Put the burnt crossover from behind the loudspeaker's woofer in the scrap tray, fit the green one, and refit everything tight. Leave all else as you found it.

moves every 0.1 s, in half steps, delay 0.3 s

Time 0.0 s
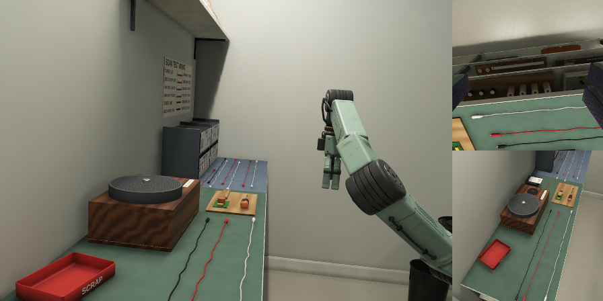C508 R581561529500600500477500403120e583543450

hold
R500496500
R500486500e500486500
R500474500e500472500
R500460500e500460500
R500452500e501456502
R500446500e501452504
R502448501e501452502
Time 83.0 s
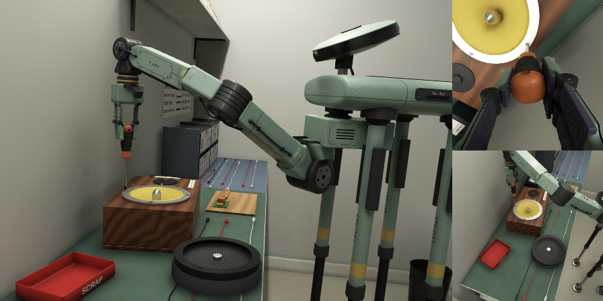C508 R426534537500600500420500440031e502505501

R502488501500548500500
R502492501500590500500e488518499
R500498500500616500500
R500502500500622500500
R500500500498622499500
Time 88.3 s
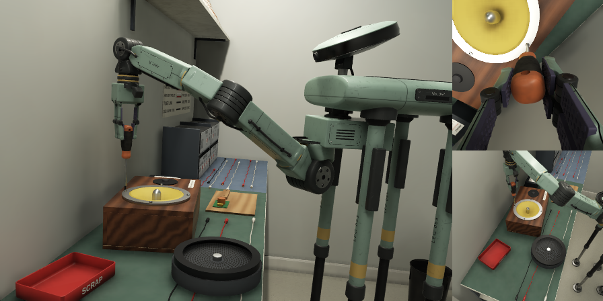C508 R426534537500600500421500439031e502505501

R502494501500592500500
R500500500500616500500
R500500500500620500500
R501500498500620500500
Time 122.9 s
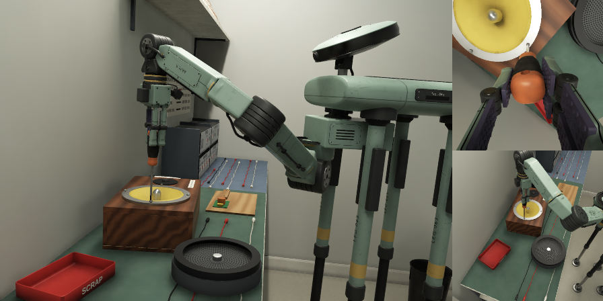C508 R451534513500600500567500426031e521513473

R498502499500376500500e515480506
R499502498500378500500e501502498
R499502498500374500500e501502498
R499502498498378501500e501502498
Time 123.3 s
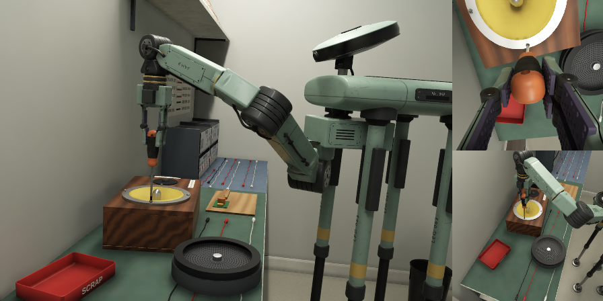C508 R451534513500600500600500497031e525506475

R501502498498376501500e504498499
R499502498498378499500e502500499
R501502496500374500500e502498499
R501502498498376499500e504498499
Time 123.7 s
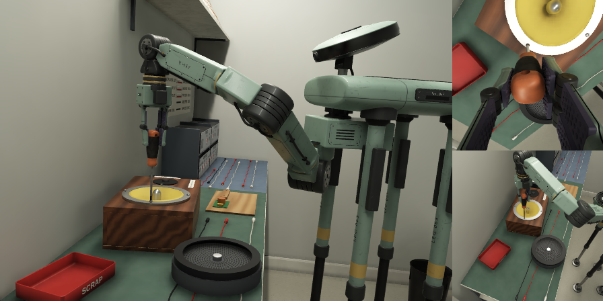C508 R451534513500600500566500575031e525507475

R502502499498374499500e502500499
R501502498498378499500e500502500
R502502499498376499500e500502500
R502502499498386499500e502498501
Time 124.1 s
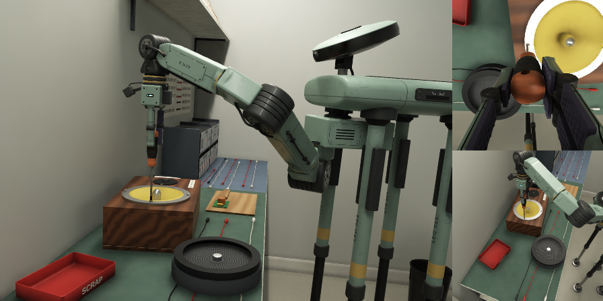C508 R451534513500600501485499599031e526506475

R502502501498426499500
R501502498499470498500
hold
hold
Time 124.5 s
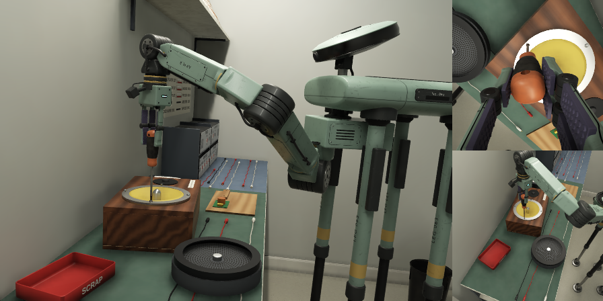C508 R451534513500600501421499562031e526506475

R500496500
R500488500
R502482501
R500482500498508499500
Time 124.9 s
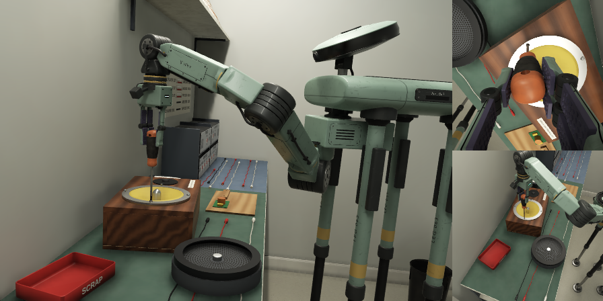C508 R451534513500600501414499550031e526506475

R497488497499546502500
R492492492500588500500
R492494490500614500500
R492492492500622500500e482520499
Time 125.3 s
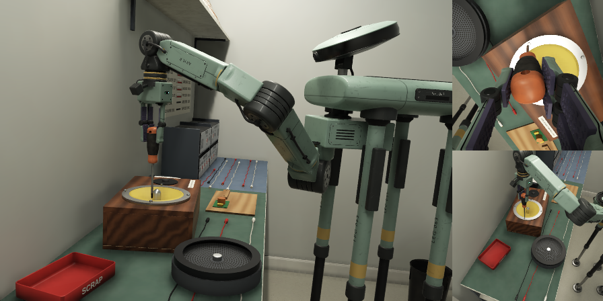C508 R451530513500600499416501555031e525505476

R492492492500622500500e493504502
R492492490500622500500e497494505
R491492489500622500500e498494506
R490494491500622500500e498494506
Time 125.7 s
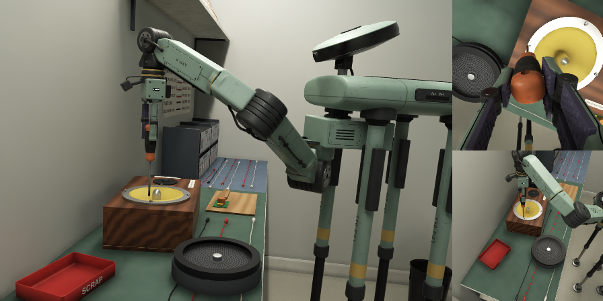C508 R450529511500600500470500595031e522510475

R492494492500624500500e498494506
R494496492500620500500e499496504
R494498492500622500500e499498502
R492500492500624500500e499498502
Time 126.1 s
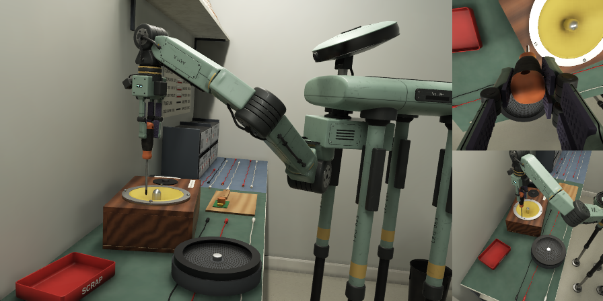C508 R448528509500600500562500579031e521508477

R492500492500620500500e499500502
R494500490500622500500e499500502
R496498491500622500500e499500502
R496498493500616500500e499500502
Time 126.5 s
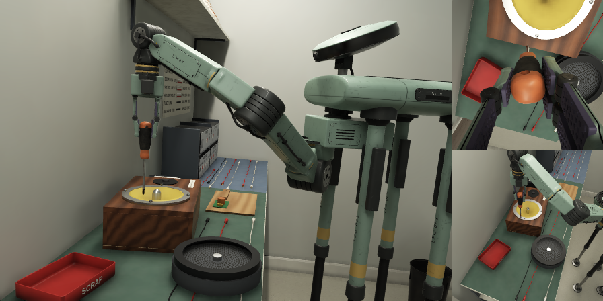C508 R446527507500600500600500504031e521508477

R496498493500594500500e498500501
R495500495500568500500e500498500
R499500498500538500500
R500500500500516500500
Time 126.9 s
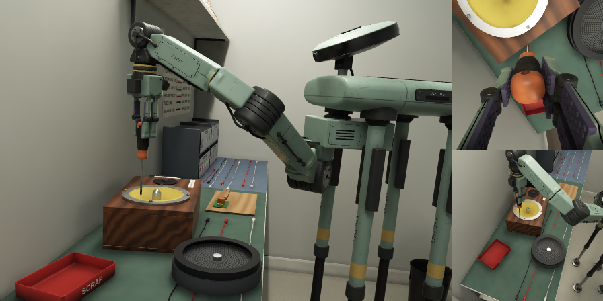C508 R445527505500600500571500429031e520508478

hold
hold
hold
B498496501
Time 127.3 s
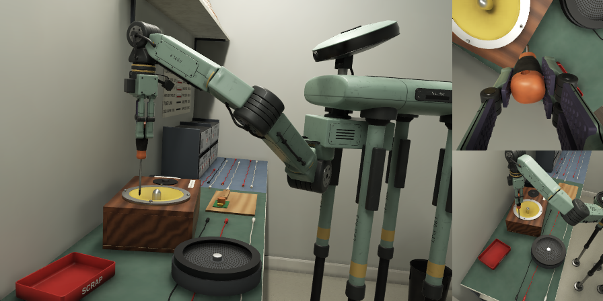C508 R445527505500600500552500415031e520508478

B496491503
B493484506
B490478509
B487471511
B485466513
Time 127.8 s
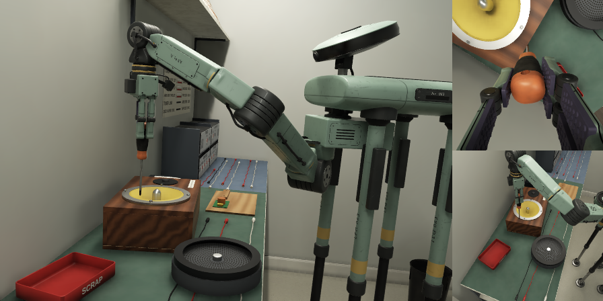C508 R446527506500600500553500415031e522508480

B484462514
B482459515
B481458516
B481457517
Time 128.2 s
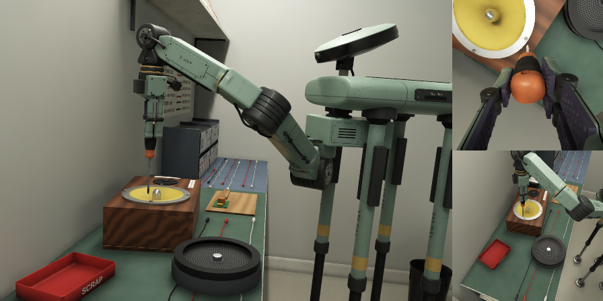C508 R451527513500600500555500417031e528508490

B481456517
B482458515
B483461514
B484464514
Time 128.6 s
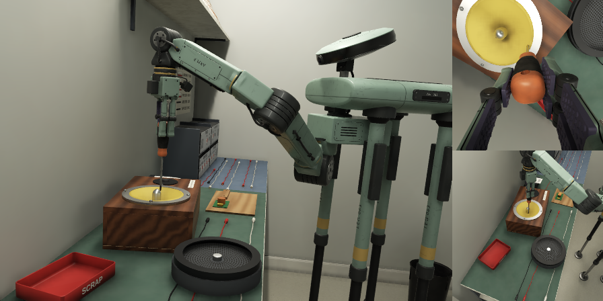C508 R458527523500600500559500419031e536508504

B486469512
B488474510
B491479508
B494486506
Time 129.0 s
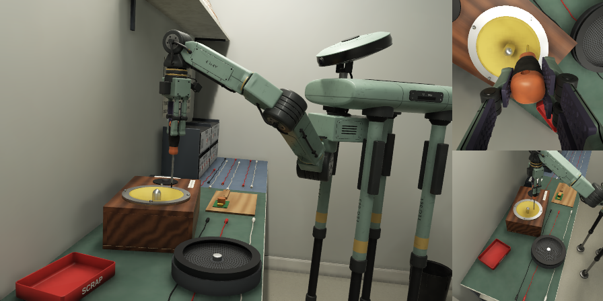C508 R464527533500600500562500422031e543508517

B497493503
hold
hold
hold
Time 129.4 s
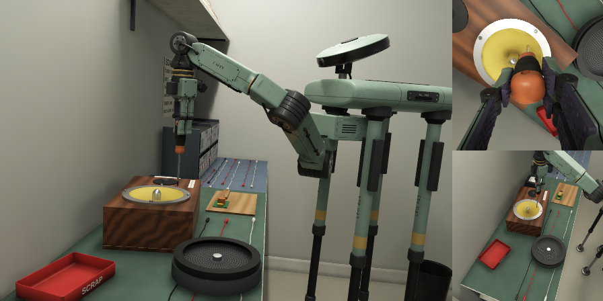C508 R467527538500600500564500423031e545508522

hold
R500502500500502500500
R499514502500512500500
R499526502500520500500
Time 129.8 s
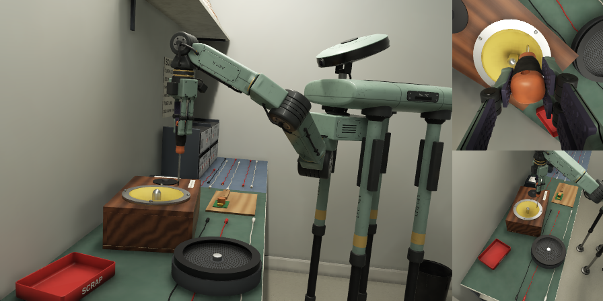C508 R467527538500600500564500423031e545508522

R499520502500516500500
hold
hold
R531502500
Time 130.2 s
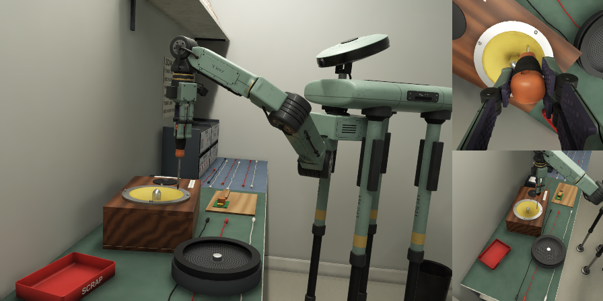C508 R467531538500600500556500417031e546510521

R558508499
R552510498
R521508499
R499512502
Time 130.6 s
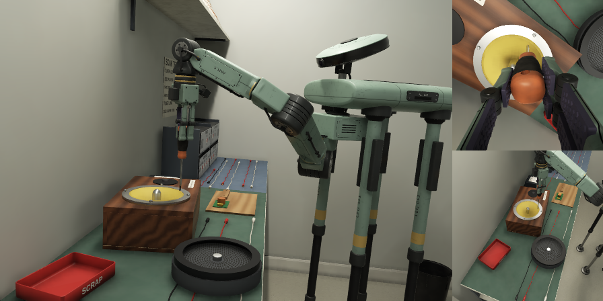C508 R470532539500600500556500417031e547510520

R498514501501492498500
R500508500500454500500
R500504500500412500500
R498504499500388500500
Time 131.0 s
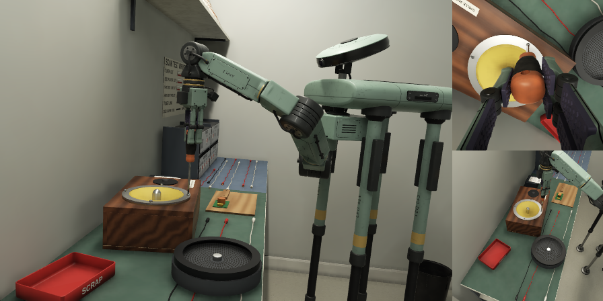C508 R475534538500600500557500418031e553512516

R498504499500384500500e514480508
R499504498500380500500e510492503
R499504498500380500500e502500499
R499502498500382500500e504496501
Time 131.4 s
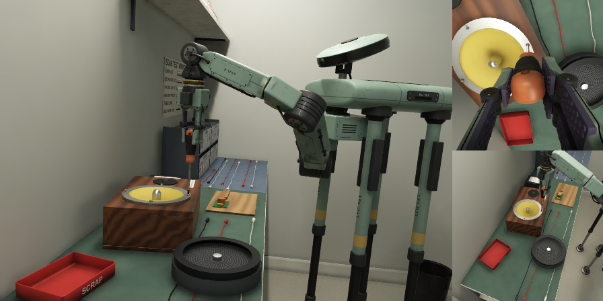C508 R475534539500600500596500473031e556507518

R501502498500382500500e504498501
R501502498499384502500e502502499
R501502498500382500500e502500499
R499502498500382500500e499504498
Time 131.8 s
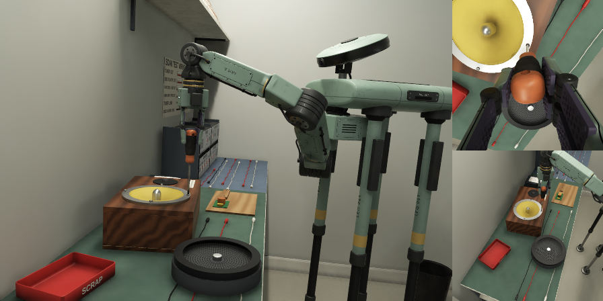C508 R475534538500600500585500553031e556506518

R501502498498382499500e504496501
R501502498498382499500e502500501
R501502498498382499500e504496501
R501502498498384499500e500500500
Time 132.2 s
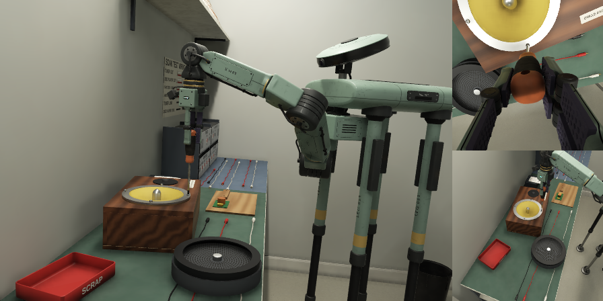C508 R475534538500600500517500598031e556506518

R502502499498384499500e499502498
R502502501498382499500e500500500
R502502501498382499500e498504499
R500502500499382498500
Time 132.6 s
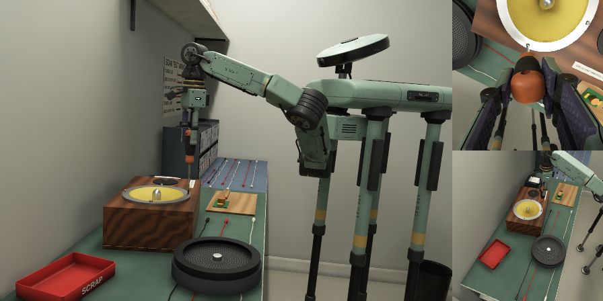C508 R475534538500600500448500585031e557506518

R500502500501382498500e499498502
R502502499500380500500e500500500
R502502501500384500500e497504497
R500502500501384498500
